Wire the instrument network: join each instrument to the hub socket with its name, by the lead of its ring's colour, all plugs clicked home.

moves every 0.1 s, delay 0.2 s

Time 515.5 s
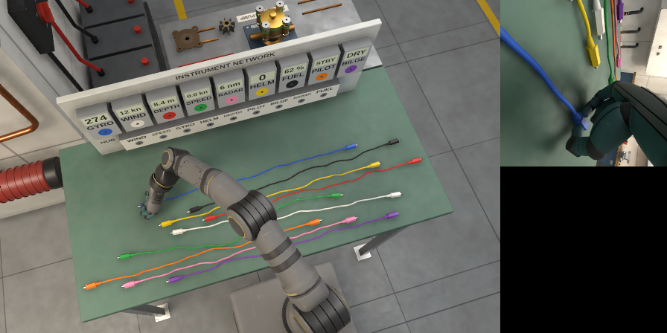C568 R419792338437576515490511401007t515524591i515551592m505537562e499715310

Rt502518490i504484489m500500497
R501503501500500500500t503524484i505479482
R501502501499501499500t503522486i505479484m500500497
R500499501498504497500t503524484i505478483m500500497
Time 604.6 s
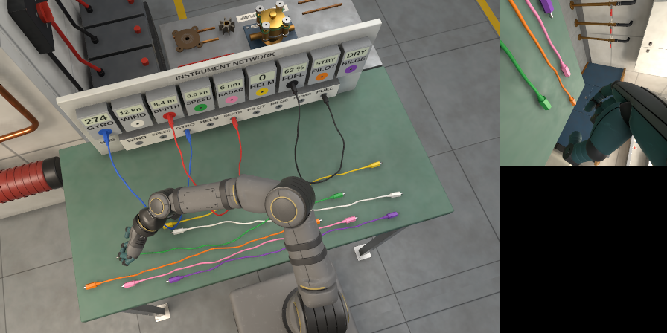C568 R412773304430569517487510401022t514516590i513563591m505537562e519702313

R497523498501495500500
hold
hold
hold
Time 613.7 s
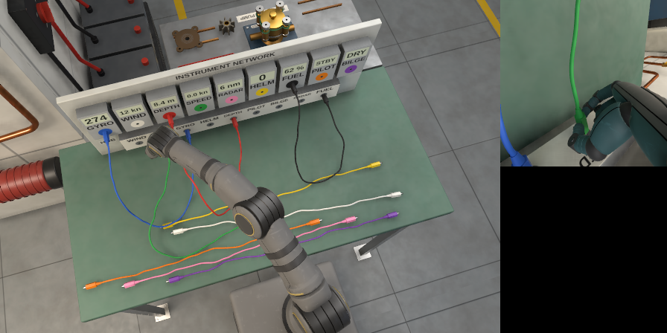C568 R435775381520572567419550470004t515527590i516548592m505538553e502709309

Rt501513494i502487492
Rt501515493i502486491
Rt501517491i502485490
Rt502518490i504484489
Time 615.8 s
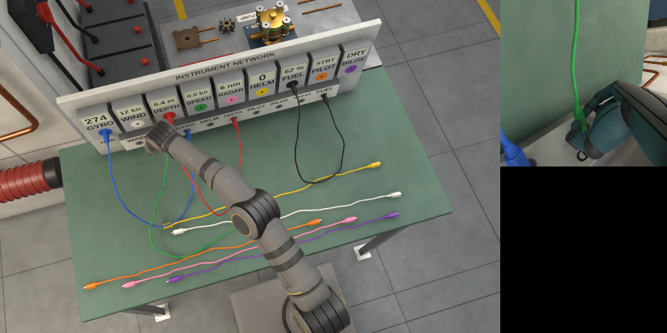C568 R434775384520572566419550470003t519528591i516548592m505538553e500713311

R505499501t500497501i500501500
R503499501t500496500i500501499
R501497500t499494500i500504499m500500501
R499494499t497494500i499506498m500499505
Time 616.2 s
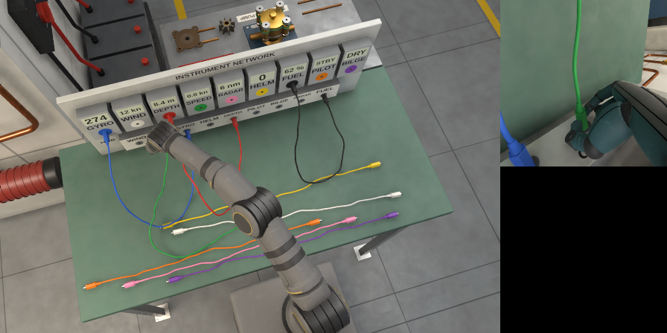C568 R434774384520572567418550471006t519527590i515552593m505538553e501711310

R495488496i499506498
R492484494t497499500m500500505
R491483493i500501500m500500505
R492485494i500499501m500500505
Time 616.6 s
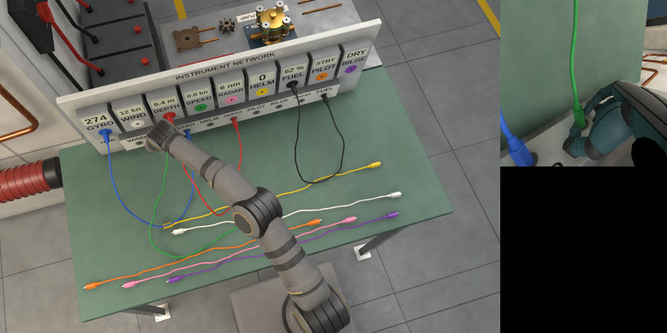C568 R434773384520572567418550471014t517521590i514558591m505537556e501711310

R495490496t499500500
hold
Ri500499500
hold
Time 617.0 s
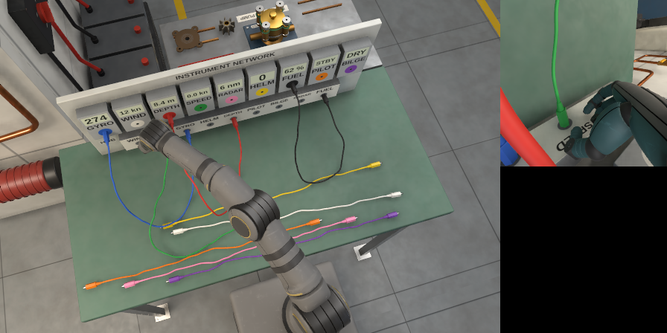C568 R431767382520572567418550471015t515521590i514559592m505537562e500710308

hold
R500498497500501500500t499495500i499505500
R500494492499502500500
R500485481499505501500
R502476470498507501500
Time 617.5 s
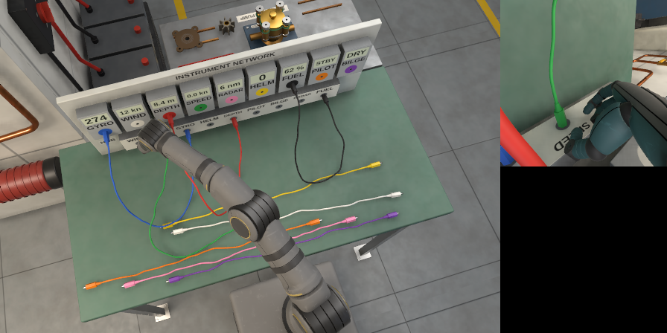C568 R431766381520572567418550471017t514519590i514560592m505537562e500710308

R509467460497511502500
R519462456497514502500
R532462457497516502500
R542465460497517501500
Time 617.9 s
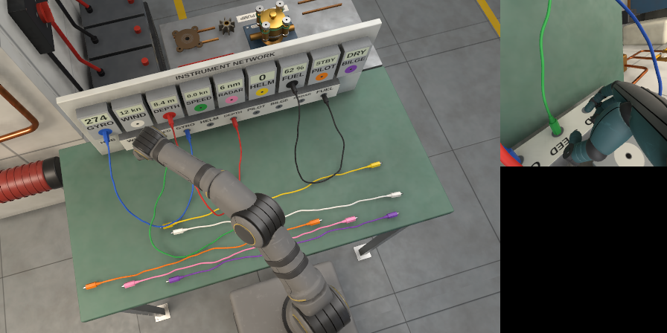C568 R432758371525573563415548478022t513516590i513563592m505537562e502700303

R552471466497518501500
R558476472497519501500
R563482477497519501500
R566486481498519500500
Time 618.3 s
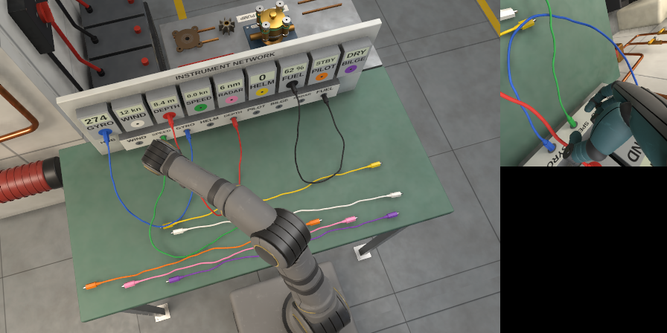C568 R446746358535576555411546493022t513516590i513563592m505537562e512684291

R568490485498518500500
R568493488499518500500
R569496490500519500500
R570499492500519500500
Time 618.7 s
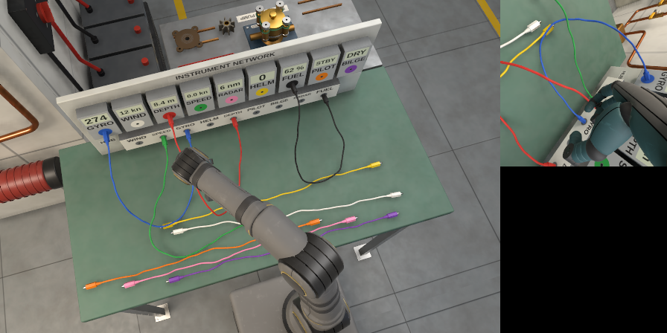C568 R468742351545577546411545511022t513516590i513563592m505537562e523675278

R570502493501519500500
R570504494501518500500
R569506495502518499500
R569508496502518499500
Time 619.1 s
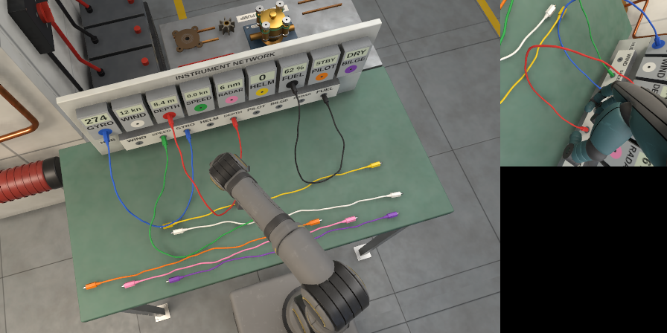C568 R492741347553577536416544531022t513516590i513563592m505537562e532672265

R569511497503518499500
R569513498503517500500
R569515498504517499500
R569516498504517500500
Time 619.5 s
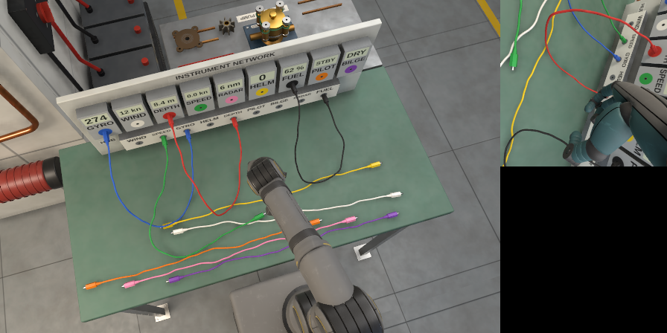C568 R515744346560576526424543548022t513516590i513563592m505537562e537672255

R568517498505517500500
R568519499505517500500
R568521499506516500500
R567523499506516500500
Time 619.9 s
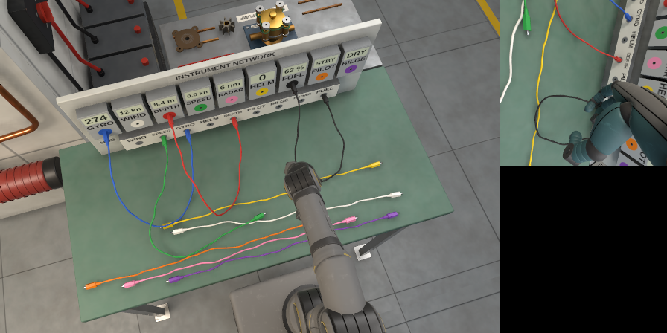C568 R538749345563575518435540564022t513516590i513563592m505537562e538672250

R566525499507515500500
R565527500507515500500
R565530500508514500500
R562530500508514501500
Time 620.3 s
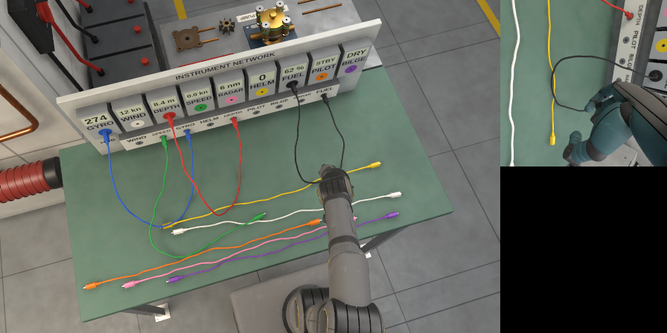C568 R561756344566574511448534578022t513516590i513563592m505537562e537672252

R550526499506511501500
R536519500504508501500
R526515500503505500500
R522513501503504500500
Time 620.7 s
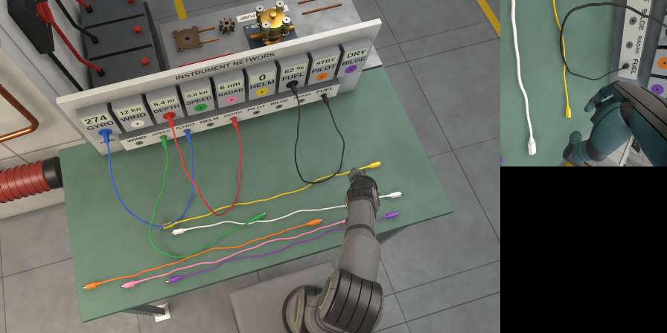C568 R580765344566575507460527587022t513516590i513563592m505537562e538671262

R522513500503504500500
R523514500504505500500e512504516
R531522500505508501500e522507522
R541531500507510501500
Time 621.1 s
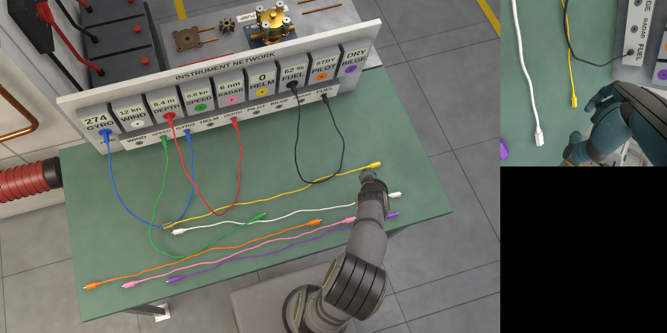C568 R588770344566575507464524590022t513516590i513563592m505537562e540672269

R541536500508511502500
R534534500508510502500
R521526500506508501500
R512519500504506501500
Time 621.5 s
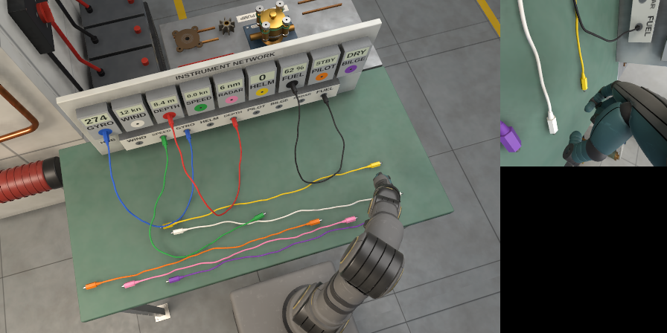C568 R599779344565576505473517595022t513516590i513563592m505537562e549675277

hold
R502505500
hold
hold
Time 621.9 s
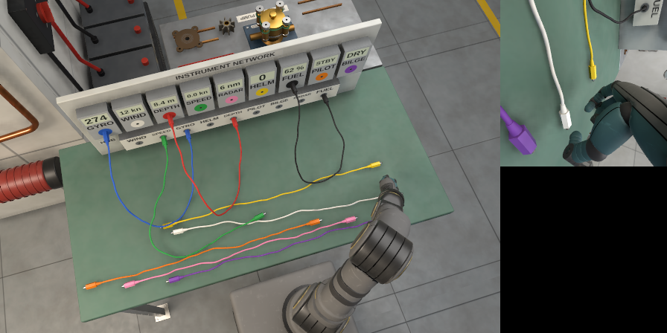C568 R604785344565576504480512597022t513516590i513563592m505537562e554679283

hold
hold
hold
R499501501
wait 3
R503505501501501500500t500503500i500497500
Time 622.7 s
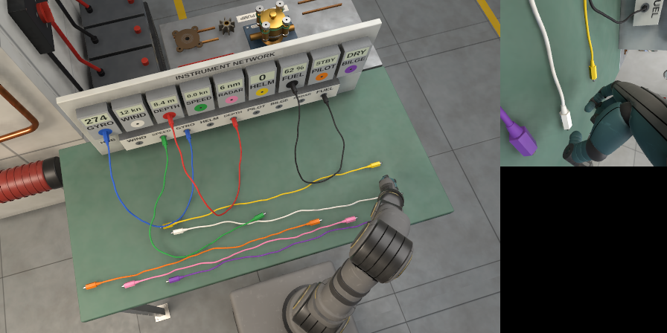C568 R604785344565576504480512597022t513516590i513563592m505537562e555679284

R505509502501502500500t501505500i501495500
R506514502500503500500i501495500
R505516501500503500500i501495500
R503516501500503500500t500502500i500495500
R502514501i500495500
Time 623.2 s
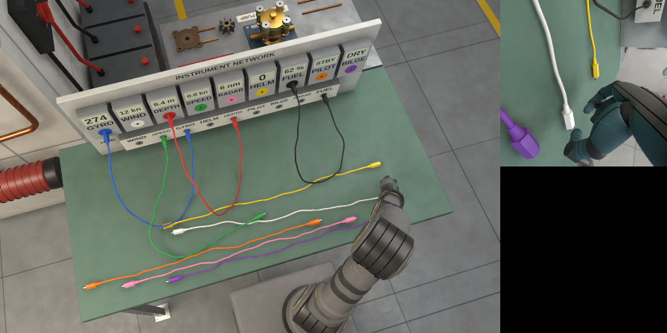C568 R605787344565576504481511598016t514520590i514559592m505537562e556680286

R501511501500502500500t500502500i500495500
R501508500t501503500i501495500
R500505500t501504500i501494500
Rt500504500
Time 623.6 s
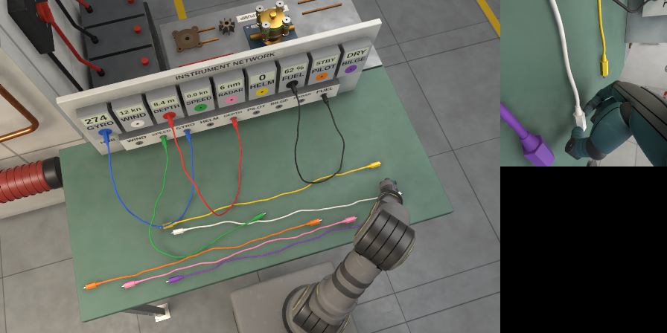C568 R606792344565576502484511598011t514522591i515553592m505537562e558683290

Rt500504500
Rt500503498i501496498
Rt502513493i503487492m500500498
Rt503521486i505480484m500500497
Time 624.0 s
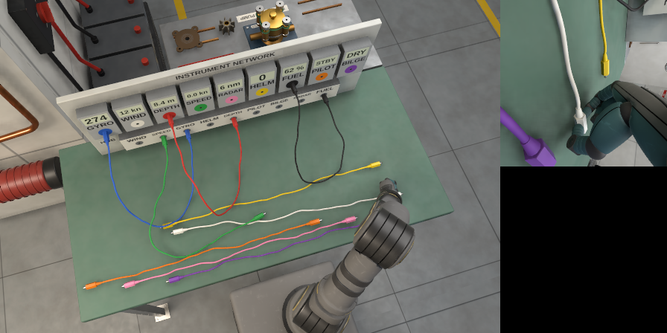C568 R606792345565576502485511598005t515525591i515549592m505537562e558683290

R500501499t503524485i505478483
R499498499499500500500t503525484i506477483m500500497
R500491499497500500500t503525483
R501480499495500501500t502524484i505478484m500500497
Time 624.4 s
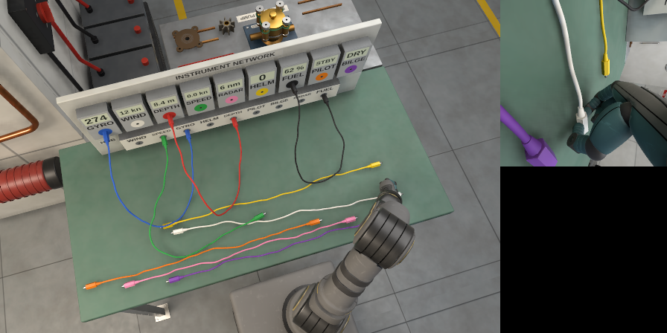C568 R606792345565576502485511598004t515527590i515548591m506537560e558683290

R506467499493500501500t502520486i505482486
R512453499490501501500t501516490i504485490m500500497
R518444500488500501500t500512493i502489493
R521439500487499501500t499507496i501493496m500500498
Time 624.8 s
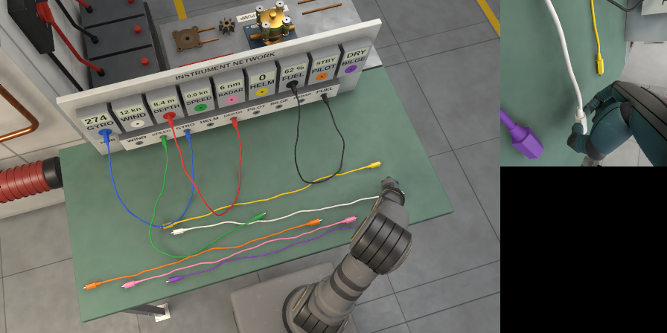C568 R606787344564577498485515598003t516527591i515547592m506537557e555680286

R524437501488497501500t499503498i500497498m500500498
R525437502489495500500m500500498
R525437504491492499500m500501499
R524437506493489498500t500505497i501495497
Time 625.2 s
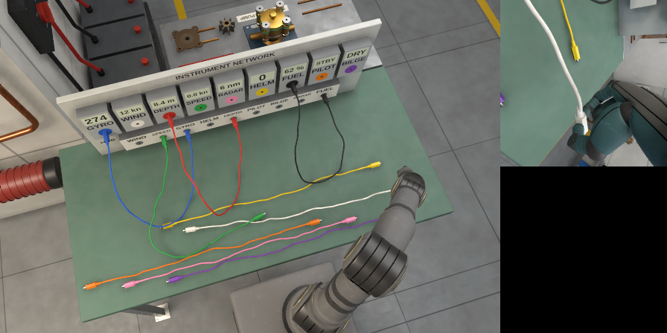C568 R613767344564576488484528595004t515526591i515547592m506537554e550675277

R522438507497486496500t500506497i501494497
R520440509501483495500t501509496i502492495
R518443509505482493500t501511495i502489494
R516446510508481492500t502514493i503488492
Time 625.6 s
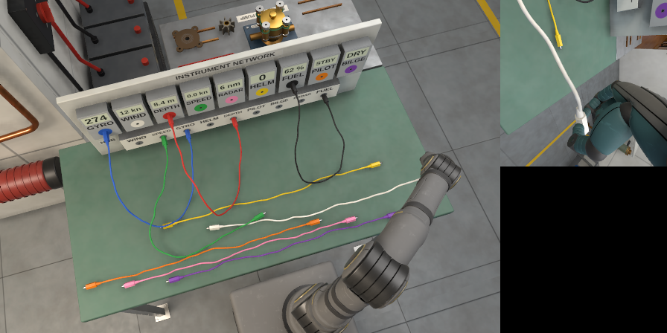C568 R621745345566574489474537589004t515526590i515548592m506538553e550674273

R515450511509481491500t502515492i502486491
R513451512511481491500t502516491i501485490
R512452513511482490500t502517490i503485489
R511451514512483490500t502516491i503485490
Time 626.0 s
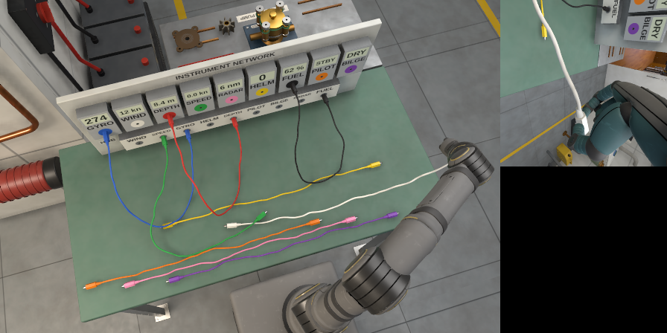C568 R627726349573568509458533585004t515526591i515547592m506538553e550674271

R510455514511485491500i503486490
R509463511509488493500t502515492i502486491m500500499
R501471507505491496500t502514492i503487491
R488477503500492499500t501514493i503487492
